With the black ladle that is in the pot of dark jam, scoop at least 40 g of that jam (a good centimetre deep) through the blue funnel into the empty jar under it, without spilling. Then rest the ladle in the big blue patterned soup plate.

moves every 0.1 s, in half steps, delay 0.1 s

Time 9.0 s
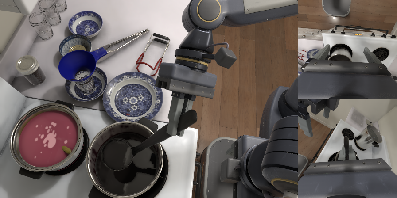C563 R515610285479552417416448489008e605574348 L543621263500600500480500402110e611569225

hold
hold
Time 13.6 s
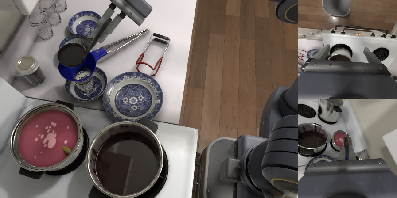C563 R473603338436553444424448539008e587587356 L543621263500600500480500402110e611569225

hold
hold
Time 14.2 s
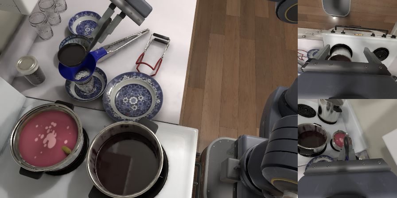C563 R473603338436553444424448539008e587587356 L543621263500600500480500402110e611569225

hold
hold
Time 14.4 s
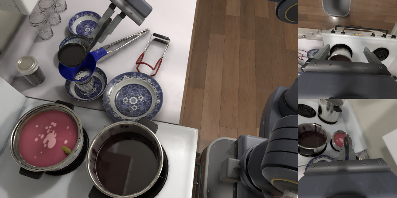C563 R473603338436553444424448539008e587587356 L543621263500600500480500402110e611569225

hold
hold
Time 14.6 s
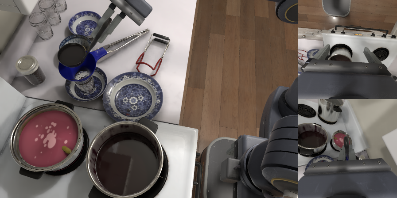C563 R473603338436553444424448539008e587587356 L543621263500600500480500402110e611569225

hold
hold
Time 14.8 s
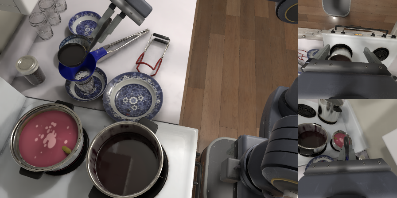C563 R473603338436553444424448539008e587587356 L543621263500600500480500402110e611569225

hold
hold
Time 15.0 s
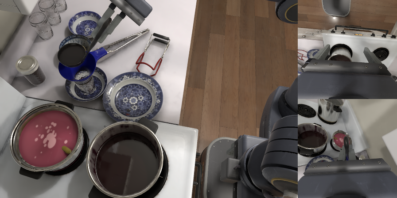C563 R473603338436553444424448539008e587587356 L543621263500600500480500402110e611569225

hold
hold
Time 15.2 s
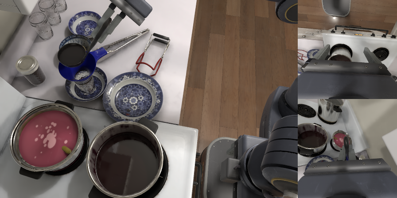C563 R473603338436553444424448539008e587587356 L543621263500600500480500402110e611569225

hold
hold
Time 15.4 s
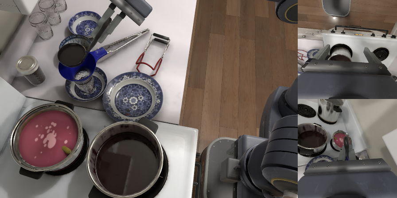C563 R473603338436553444424448539008e587587356 L543621263500600500480500402110e611569225

hold
hold
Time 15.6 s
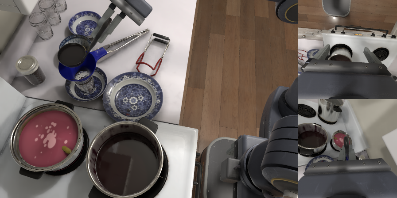C563 R473603338436553444424448539008e587587356 L543621263500600500480500402110e611569225

hold
R505500503503496503500
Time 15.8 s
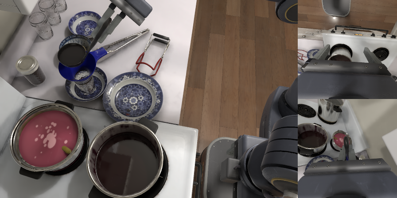C563 R473603338436553444424448539008e587587356 L543621263500600500480500402110e611569225

R507502506505492503500
R510506509509486504500
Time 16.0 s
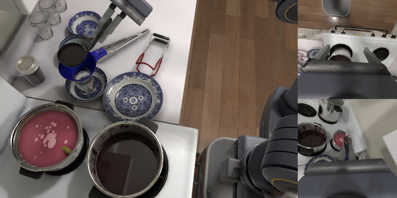C563 R474603339437553443423447536008e586588357 L543621263500600500480500402110e611569225

R513510512515480504500
R517514515519474505500
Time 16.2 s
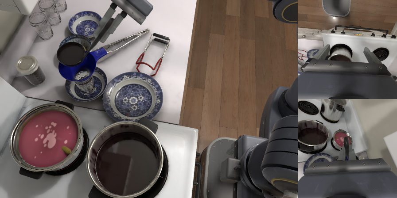C563 R475605340440555442422444528008e585589358 L543621263500600500480500402110e611569225

R518516517521472507500
R520518518521472507500
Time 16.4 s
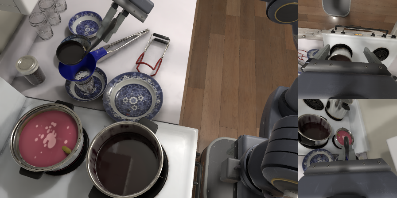C563 R476606341444558440421442519008e584591359 L543621263500600500480500402110e611569225

R523520516523472508500
R523520514522474510500
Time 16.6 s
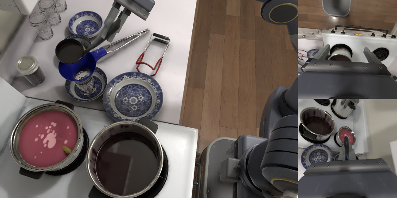C563 R478609343450562440421439503008e581594361 L543621263500600500480500402110e611569225

R524520512522476512500
R526524511524476512500
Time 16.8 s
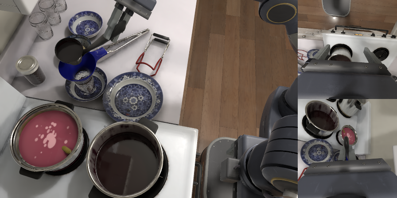C563 R480611345453564440424436491008e582593362 L543621263500600500480500402110e611569225

R527528507523476514500
R527534507522478518500
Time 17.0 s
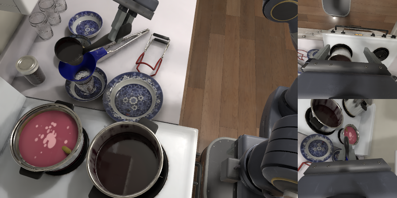C563 R483614346455567441428433479008e584591361 L543621263500600500480500402110e611569225

R527536509521480522500
R527536509523480523500
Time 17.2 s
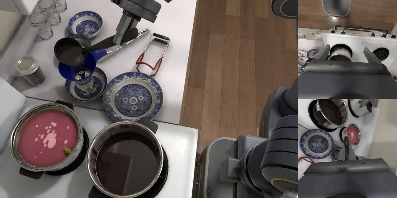C563 R485618346454568443436430469008e588587361 L543621263500600500480500402110e611569225

R526540511521482524500
R522542512518484525500
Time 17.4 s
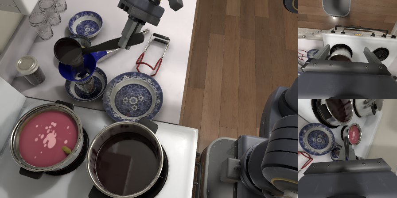C563 R488623347452568445444428459008e592583361 L543621263500600500480500402110e611569225

R521546514518484527500
R520546511518486527500
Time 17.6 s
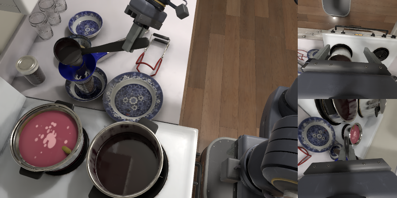C563 R490628349448567446454425452007e596581362 L543621263500600500480500402110e611569225

R517548513514488526500
R515544512512488526500
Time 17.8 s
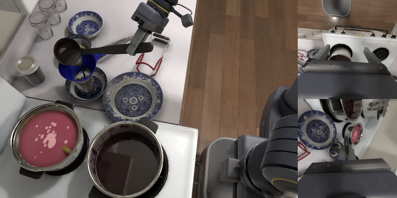C563 R491633350444564447464424446007e599579364 L543621263500600500480500402110e611569225

R512542511510490525500e512496518
R508540508510492525500
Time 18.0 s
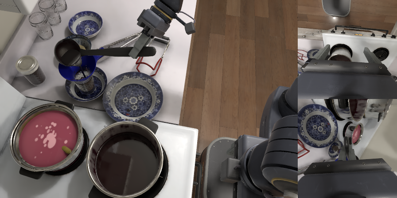C563 R492638351441561447473423442007e601579367 L543621263500600500480500402110e611569225

R506540510508494525500
R504536509507494522500
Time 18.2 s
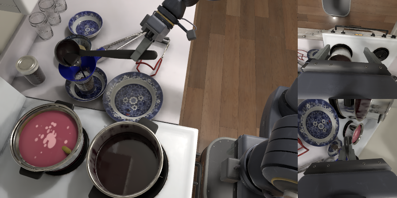C563 R493642352436557448481423439007e601579369 L543621263500600500480500402110e611568225

R502530509505494520500
R502524507504496516500
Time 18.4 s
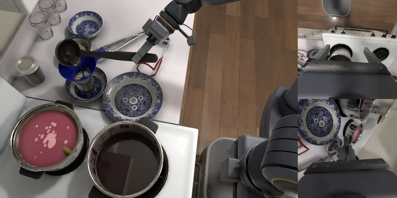C563 R493646353434553447488423437007e601580372 L543621263500600500480500402110e611568225

R503516505503498511500
R502506501
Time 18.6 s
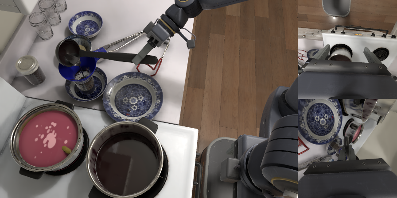C563 R493648354432551447492423436007e601580374 L543621263500600500480500402110e611568225

hold
hold
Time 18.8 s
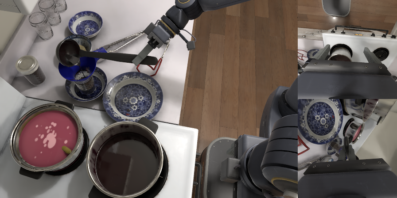C563 R493648354432551448492424436007e601581374 L543621263500600500480500402110e611568225

hold
hold
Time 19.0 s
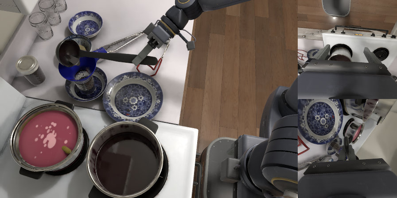C563 R493648354432551448492424436007e601581374 L543621263500600500480500402110e611568225

hold
hold
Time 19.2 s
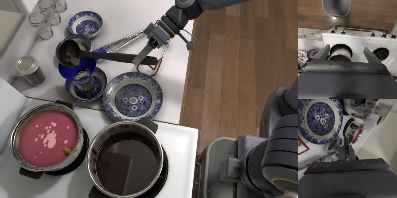C563 R493648354432551448492424436007e601581374 L543621263500600500480500402110e611568225

hold
hold
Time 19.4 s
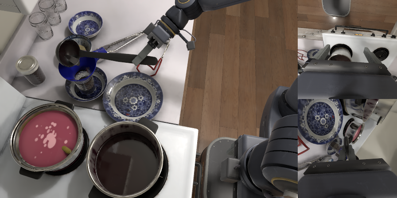C563 R493648354432551448492424436007e601581374 L543621263500600500480500402110e611568225

hold
hold
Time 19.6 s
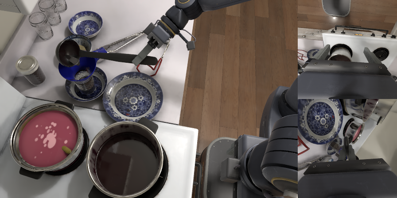C563 R493648354432551448492424436007e601581374 L543621263500600500480500402110e611568225

hold
hold
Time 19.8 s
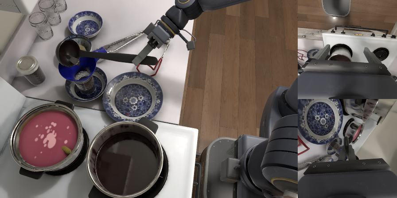C563 R493648354432551448492424436007e601581374 L543621263500600500480500402110e611568225

hold
hold
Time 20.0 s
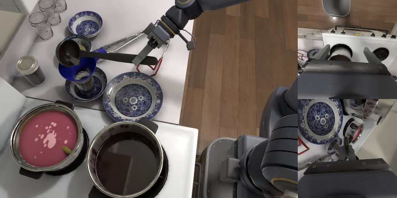C563 R493648354432551448492424436007e601581374 L543621263500600500480500402110e611568225

hold
hold
